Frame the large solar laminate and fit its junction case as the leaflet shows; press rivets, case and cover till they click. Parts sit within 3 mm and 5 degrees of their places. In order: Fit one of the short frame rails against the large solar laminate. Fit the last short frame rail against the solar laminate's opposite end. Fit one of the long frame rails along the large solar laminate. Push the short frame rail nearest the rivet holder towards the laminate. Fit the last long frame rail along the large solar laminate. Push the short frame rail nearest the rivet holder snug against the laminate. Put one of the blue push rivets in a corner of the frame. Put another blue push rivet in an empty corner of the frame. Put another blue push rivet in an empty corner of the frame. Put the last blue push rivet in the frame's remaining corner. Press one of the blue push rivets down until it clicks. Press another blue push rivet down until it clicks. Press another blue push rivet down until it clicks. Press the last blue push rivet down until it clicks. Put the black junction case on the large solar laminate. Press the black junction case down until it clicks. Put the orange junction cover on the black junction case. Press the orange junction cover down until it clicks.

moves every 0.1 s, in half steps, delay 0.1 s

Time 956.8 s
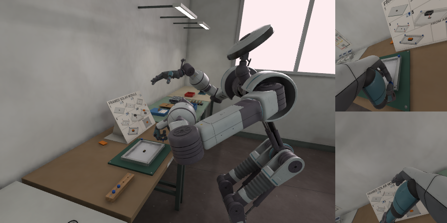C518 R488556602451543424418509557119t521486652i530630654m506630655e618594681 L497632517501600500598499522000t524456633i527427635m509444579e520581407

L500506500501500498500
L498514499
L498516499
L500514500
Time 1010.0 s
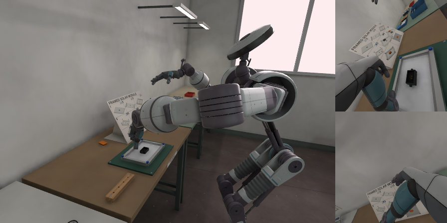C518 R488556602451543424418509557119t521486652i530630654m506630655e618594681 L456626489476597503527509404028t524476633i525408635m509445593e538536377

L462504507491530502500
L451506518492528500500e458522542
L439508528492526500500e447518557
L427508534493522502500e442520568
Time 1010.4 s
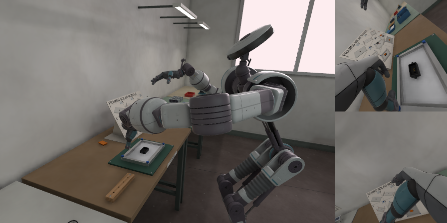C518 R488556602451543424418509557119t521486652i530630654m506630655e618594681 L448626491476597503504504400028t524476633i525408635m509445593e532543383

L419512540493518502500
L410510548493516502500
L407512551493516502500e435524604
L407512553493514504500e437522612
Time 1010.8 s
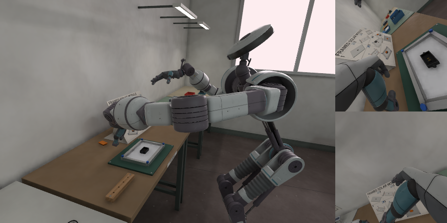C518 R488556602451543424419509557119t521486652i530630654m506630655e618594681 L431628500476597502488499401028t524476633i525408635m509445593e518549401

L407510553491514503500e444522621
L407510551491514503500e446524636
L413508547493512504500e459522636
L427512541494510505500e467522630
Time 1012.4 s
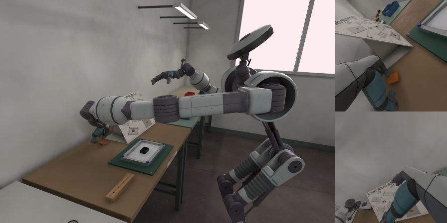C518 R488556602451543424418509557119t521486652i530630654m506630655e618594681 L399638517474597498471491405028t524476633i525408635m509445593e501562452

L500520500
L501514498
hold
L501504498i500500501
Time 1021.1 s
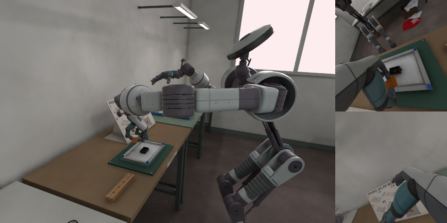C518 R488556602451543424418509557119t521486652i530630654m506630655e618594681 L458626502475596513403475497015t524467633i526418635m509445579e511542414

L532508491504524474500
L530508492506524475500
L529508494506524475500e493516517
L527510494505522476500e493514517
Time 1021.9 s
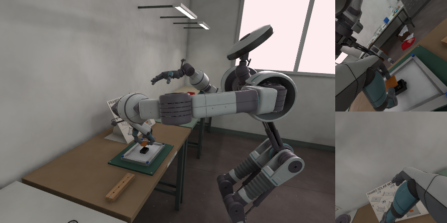C518 R488556602451543424418509557119t521486652i530630654m506630655e618594681 L472630499512597522404506528015t524467633i526418635m509445579e509551418

L502510501
Lm500500501
hold
hold
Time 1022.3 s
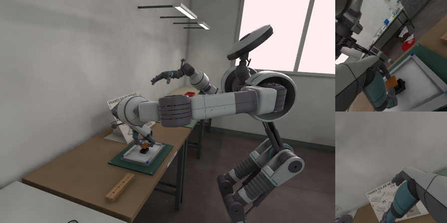C518 R488556602451543424418509557119t521486652i530630654m506630655e618594681 L472632499514597522405508529015t524467633i526418635m509445579e509553419

L498512499
L498522499500502500500
L500524500e498506506
L500518500
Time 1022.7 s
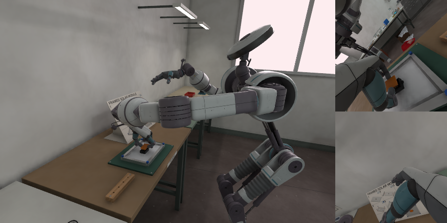C518 R488556602451543424418509557119t521486652i530630654m506630655e618594681 L472635499514597521405508530015t524467633i526418635m509445580e509554419

L498510499
L496504499
L495504496499500502500t500497499i500505498
L495504496i501506498m500500499
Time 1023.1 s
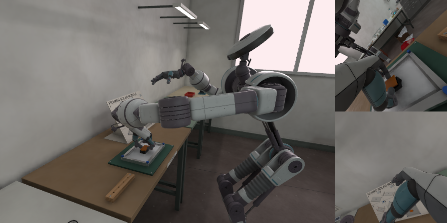C518 R488556602451543424418509557119t521486652i530630654m506630655e618594681 L472637499514597521405507530015t524467633i526417635m509445580e509554420

L496504499497500503500t501496498i501507497
L500502500496500507500t501495498
L502500501495500509500
L502500501495500509500t500498500i501504499
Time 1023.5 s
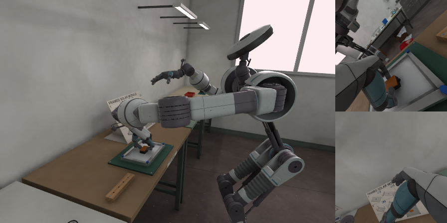C518 R488556602451543424418509557119t521486652i530630654m506630655e618594681 L471637498511597519405505530015t524467633i526418635m509445579e509554420

L502502501495500509500t500498499
L502502501496500507500
Lm500500501
hold
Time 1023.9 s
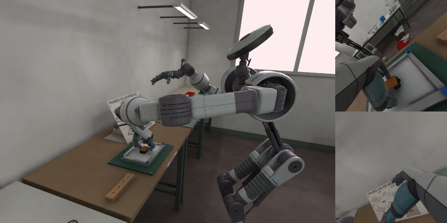C518 R488556602451543424418509557119t521486652i530630654m506630655e618594681 L471638498505599516405500530016t524467633i526418635m509445579e509552419

hold
Lt500499499i500502499
Lt500500501i500501500m500500499
Lt500501500i500499500
Lt500501500
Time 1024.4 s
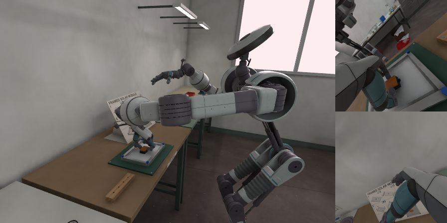C518 R488556602451543424418509557119t521486652i530630654m506630655e618594681 L471638498505599516405500530016t524468634i526417636m509445579e509552419

Lt500501500i500499500
Lt500502500i500499500
Lt500506501i499495500m500500501
Lt500506500m500501507
Lt500502499m500500507
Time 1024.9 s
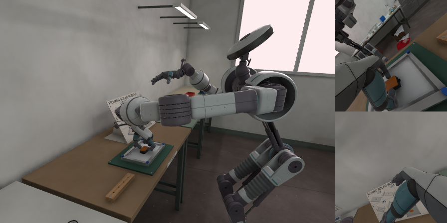C518 R488556602451543424418509557119t521486652i530630654m506630655e618594681 L471638498505599516405500530023t524472634i526413636m509445580e509552419

Lt500499499m500500507
L500496500m500500507
L502486501498500501500m500501506
L501482502491498503500m500500504
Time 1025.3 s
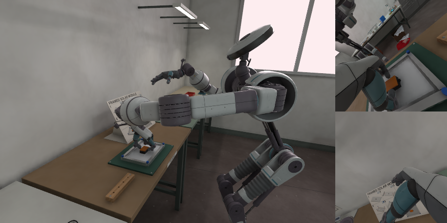C518 R488556602451543424418509557119t521486652i530630654m506630655e618594681 L471637498505599516405500530024t524473633i525411636m509446590e509552419

L501486504484498504500m500500502e492476520
L501494504482500505500e490474526
L499496504481500507500
L499498502486498504500
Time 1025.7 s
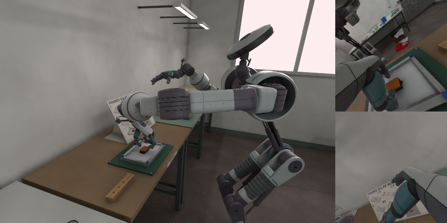C518 R488556602451543424418509557119t521486652i530630654m506630655e618594681 L471635499501600504404499529024t524473633i525411636m509446593e507548422

L500498500
hold
hold
hold
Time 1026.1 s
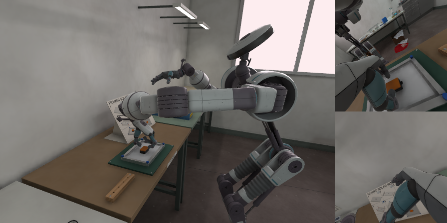C518 R488556602451543424418509557119t521486652i530630654m506630655e618594681 L471634499499600500404499528024t524473633i525411636m509446593e507546425

Lt500497500i500504499
Lt500493500i501508499
Lt500490500i501507500
Lt500491500i500505500
Lt500497500i500502500
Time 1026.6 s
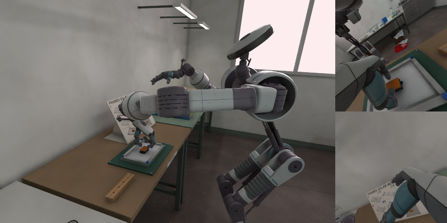C518 R488556602451543424418509557119t521486652i530630654m506630655e618594681 L471634499499600500404499528014t524466633i526418635m509446593e507546425

Lt500504499i500502499m500500499
Lt500506500i500501500m500500501
Lt500501500i500502500
Lt500497501m500500501
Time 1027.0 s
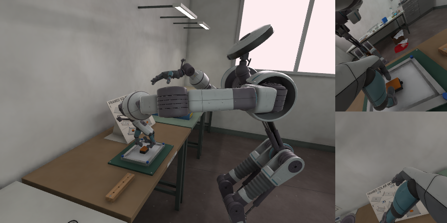C518 R488556602451543424418509557119t521486652i530630654m506630655e618594681 L471634499499600500404499528013t524466633i526420635m509446592e507546425

Lt500496500
Lt500499500i500501500m500500499
Lt501497498i501504498m500500497
Lt500499500i500501500m499500500
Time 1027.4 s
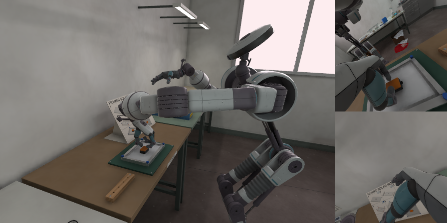C518 R488556602451543424418509557119t521486652i530630654m506630655e618594681 L471634499499600500404499528009t524463633i526422635m509446593e507546425

Lt500499500i500501500m500500501
L500506500t500496499i500503499m500500498
L500514500t500501500i500499500m500500501
L500522500t500500501i500498501m500500501
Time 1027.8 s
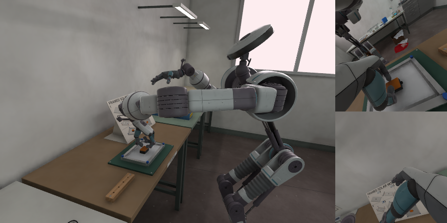C518 R488556602451543424418509557119t521486652i530630654m506630655e618594681 L471635499499600500404499528006t524461633i527424634m508446592e507547425

L500526500
L500530500i499498502
L501538498i499498503
L501540498i499497503
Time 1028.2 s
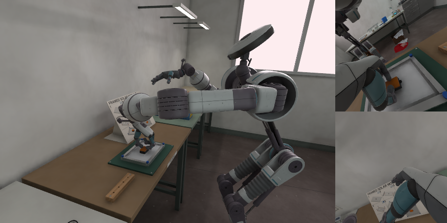C518 R489556602451543424418509557119t521486652i530630654m506630655e618594681 L471637499499600500404499528006t524461632i527424633m508446593e506549425

L501540498t500497501i500500502m500500498
Lt500494500i500503501m500501496
Lt501493499i501505500
Lm500500496
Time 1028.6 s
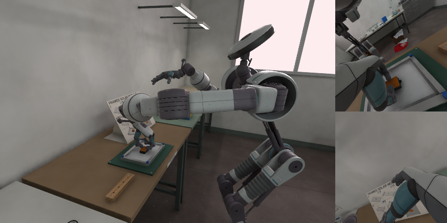C518 R489556602451543424418509557119t521486652i530630654m506630655e618594681 L471637499499600500404499528006t524461631i527424631m509446591e506549425

L501530498501502498500t501496501i500503502m500500498
L496514499t500506505i498494505m500500501e499498502
L496492499t500514505i497484506m500499505e501484498
L496466499t499520505i497481505e502480494
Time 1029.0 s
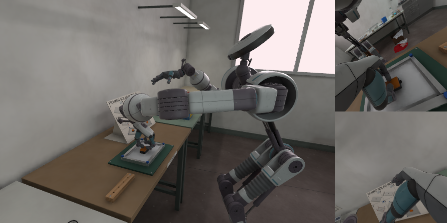C518 R489556602451543424418509557119t521486652i530630654m506630655e618594681 L472637499499600499404499529000t525457629i527426631m509446588e506548425

L502442494500498500500t499516503i497482504m500499503e507468483
L508428488501494502500i499493501e513458471
L515434471502486507500t500503500i500499500
L521448452503476511500
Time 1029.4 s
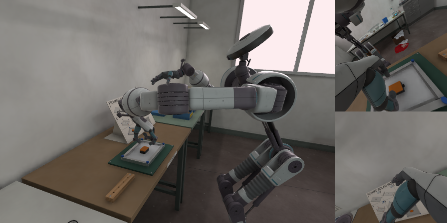C518 R488556602452543424418509557119t521486652i530630654m506630655e618594681 L471628498499600500404499528030t524476635i524405637m509445592e508542422

L527460439505470512500
L528462435506470514500e557476400
L530464436506470514500e563474404
L529462438504470514500e564474413
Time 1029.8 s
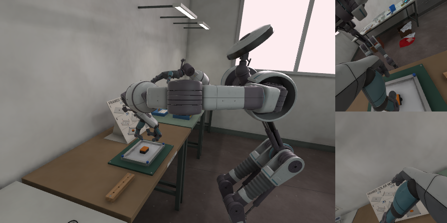C518 R488556602451543424418509557119t521486652i530630654m506630655e618594681 L476616485488599502401487507031t524477635i524406637m509445593e518536402

L529462440505470512500e567484416
L526462441507470512500e572486420
L525468445505474512500
L523472453503478509500
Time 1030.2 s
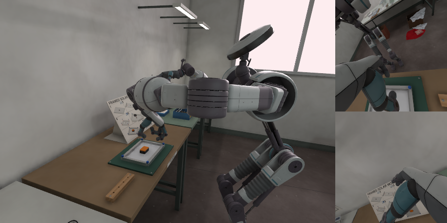C518 R488556602451543424418509557119t521486652i530630654m506630655e618594681 L482608472476597501404477484031t524477635i524406637m509445593e533531384

L517478465502482507500
L509486476503488505500
L507492485501492502500
hold
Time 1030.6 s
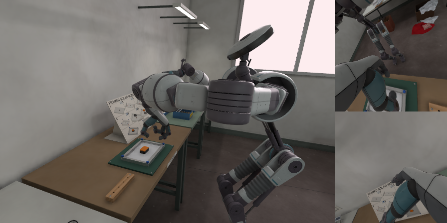C518 R488556602451543424418509557119t521486652i530630654m506630655e618594681 L486603464469595500409471470031t524477635i524406637m509445593e544531373

L500500500500500500500
hold
hold
hold
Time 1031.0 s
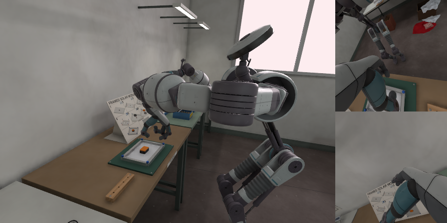C518 R488556602451543424418509557119t521486652i530630654m506630655e618594681 L486602463469595500410470469031t524477635i524406637m509445593e545531372

hold
hold
hold
hold
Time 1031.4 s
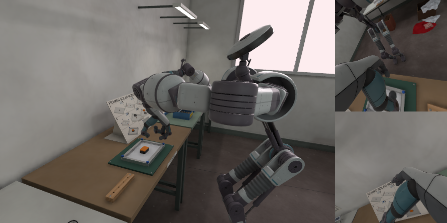C518 R488556602451543424418509557119t521486652i530630654m506630655e618594681 L486602463469595500410470469031t524477635i524406637m509445593e545531372

hold
hold
hold
hold
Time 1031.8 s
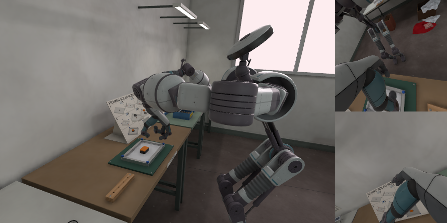C518 R488556602451543424418509557119t521486652i530630654m506630655e618594681 L486602463469595500410470469031t524477635i524406637m509445593e545531372

done
